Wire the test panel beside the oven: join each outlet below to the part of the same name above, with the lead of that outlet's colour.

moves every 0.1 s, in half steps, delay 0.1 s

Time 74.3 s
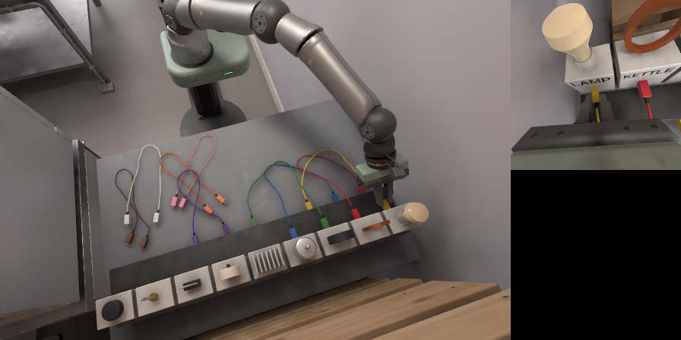C568 R584671295532576443406517471013e507617397

hold
R500498502
R500498502500500500519
hold
hold
hold
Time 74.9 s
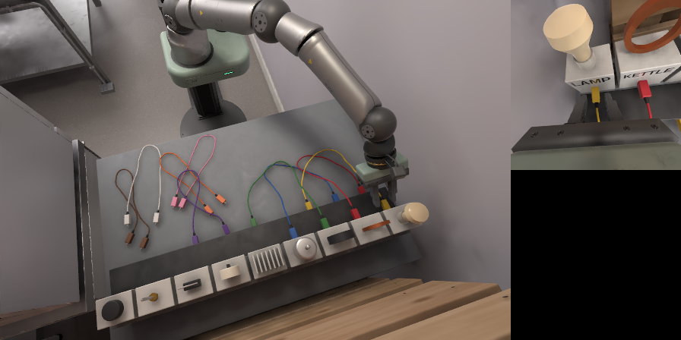C568 R584671296532576443406517471032e507616397

hold
hold
R490482513
R478466525
R454468528500496502500e482424540
R431486521499492504500e467420532
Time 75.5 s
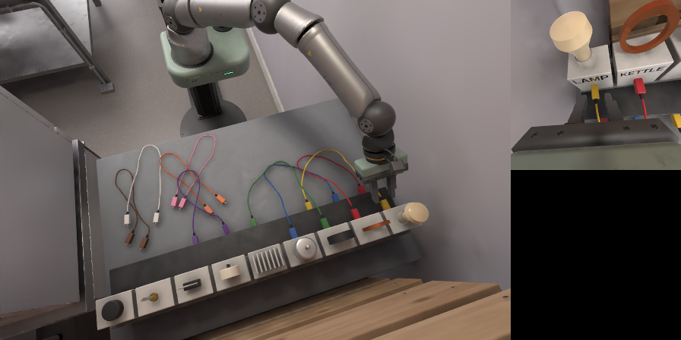C568 R582667298532576443406518471032e506610401

R410498512501490504500e449420515
R400508509501488506500
R397514504501486506500
R398514506501486506500
R396512506501486506500
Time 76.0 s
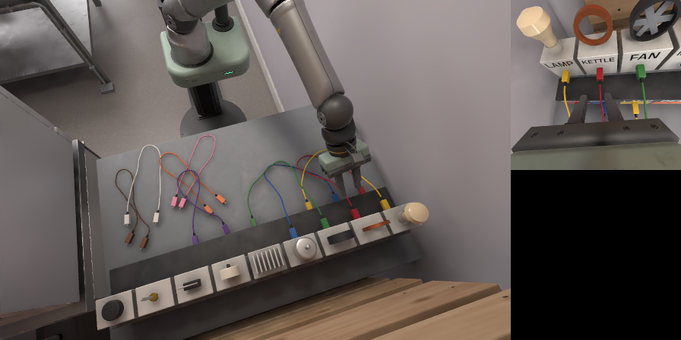C568 R557667302534577447409514461032e492589404

R398512506501486506500
R397512504501486506500
R396512506501486506500
R396510506501486506500
R398510504501488506500
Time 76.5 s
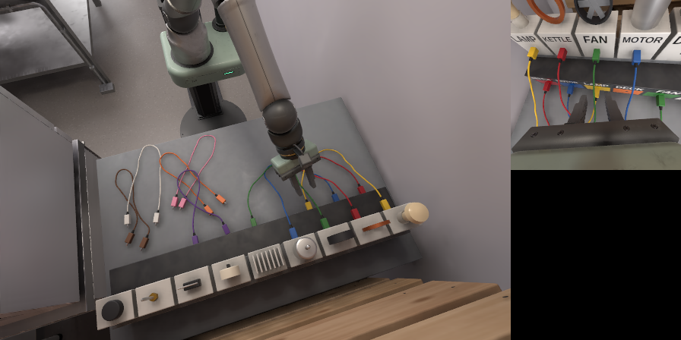C568 R532670304537579451414509450032e469577400

R398512506503488506500
R398514506503486506500
R397518504501486506500
R398526504501486506500
R400532507501486504500
